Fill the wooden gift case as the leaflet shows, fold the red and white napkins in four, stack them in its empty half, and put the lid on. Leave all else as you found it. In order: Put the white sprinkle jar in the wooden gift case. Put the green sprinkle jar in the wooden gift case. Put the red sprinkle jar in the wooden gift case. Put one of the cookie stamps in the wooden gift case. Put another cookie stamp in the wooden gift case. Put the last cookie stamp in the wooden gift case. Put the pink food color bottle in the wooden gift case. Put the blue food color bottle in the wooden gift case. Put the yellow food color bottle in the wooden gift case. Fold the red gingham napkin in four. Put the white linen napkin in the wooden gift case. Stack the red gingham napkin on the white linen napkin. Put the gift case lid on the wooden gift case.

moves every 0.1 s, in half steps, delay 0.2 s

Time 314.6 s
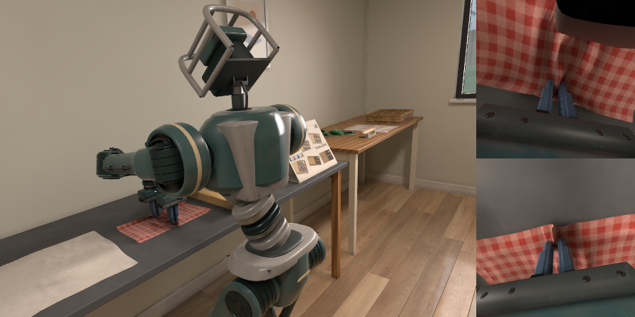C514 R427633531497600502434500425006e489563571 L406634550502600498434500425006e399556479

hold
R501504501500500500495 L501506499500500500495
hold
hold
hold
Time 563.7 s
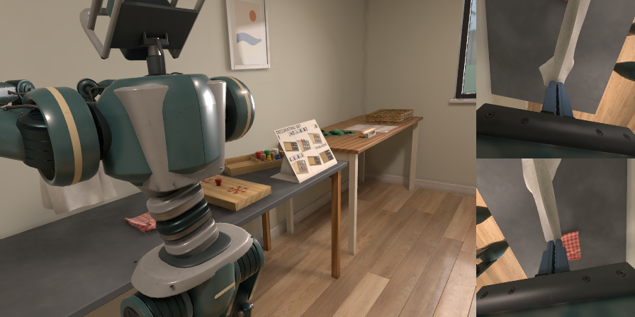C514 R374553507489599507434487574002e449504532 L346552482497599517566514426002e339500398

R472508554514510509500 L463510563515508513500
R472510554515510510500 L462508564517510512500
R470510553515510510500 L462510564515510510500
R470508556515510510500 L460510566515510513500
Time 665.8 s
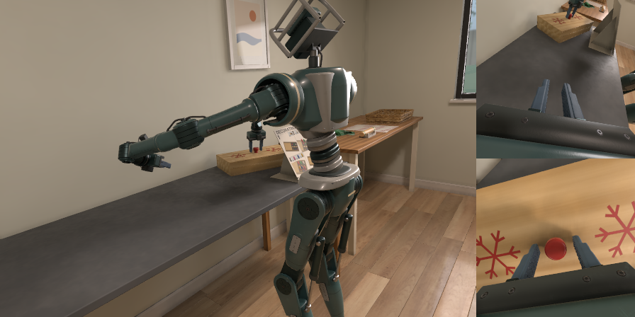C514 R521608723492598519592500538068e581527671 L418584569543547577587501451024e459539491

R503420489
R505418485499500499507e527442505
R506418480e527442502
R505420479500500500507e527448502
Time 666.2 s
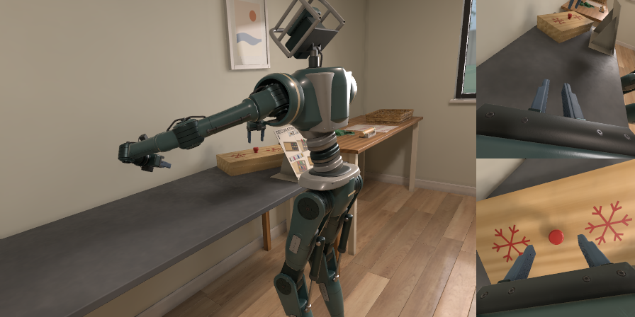C514 R522591721492598519592500539084e587516673 L419584569543547577587501451024e459539491

R505424479
R505424479500500500506
R505426479
R505432482499500499503
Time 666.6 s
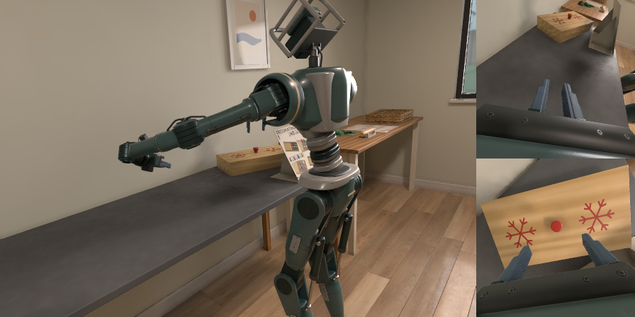C514 R523575716492598519592500539097e593505673 L419584569543547577587501451024e459539491

R503446486
R503462489
R502480493
hold
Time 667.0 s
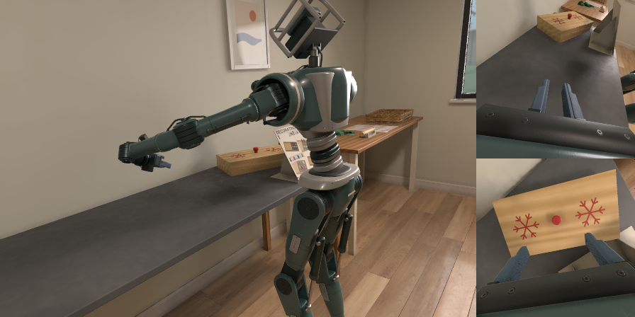C514 R524563713492598519592500539100e596500673 L418584569543547577587501451024e459539491

hold
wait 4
R499502501
hold
hold
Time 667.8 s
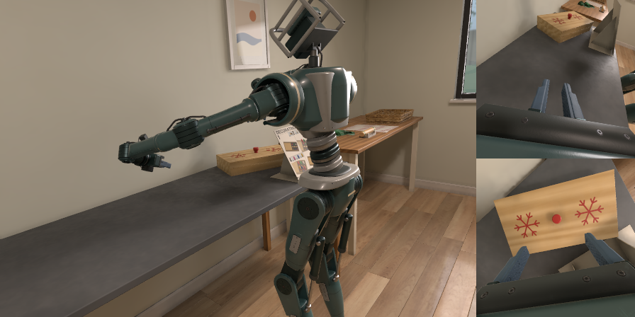C514 R524562713492598519592500539100e596500673 L418584569543547577587501451024e459539491

hold
hold
hold
hold
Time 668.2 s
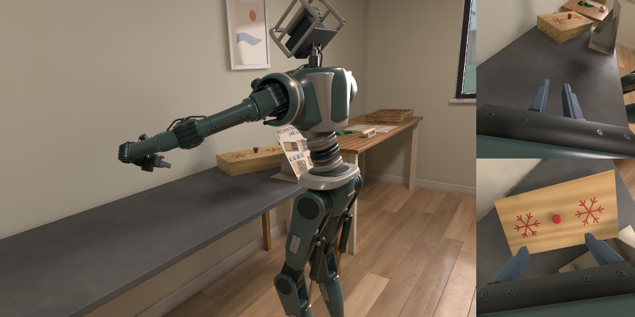C514 R524562713492598519592500539100e596500672 L418584569543547577587501451024e459539491

hold
hold
hold
hold
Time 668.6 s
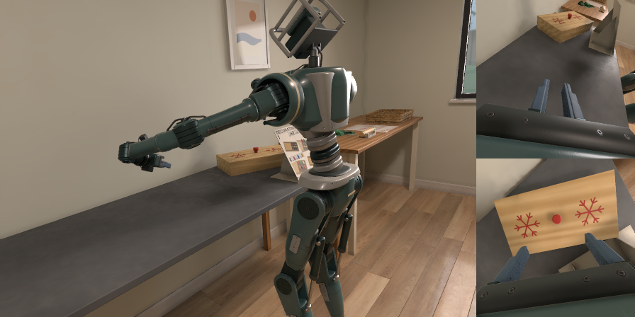C514 R524562713492598519592500539100e596500673 L418584569543547577587501451024e459539491

done
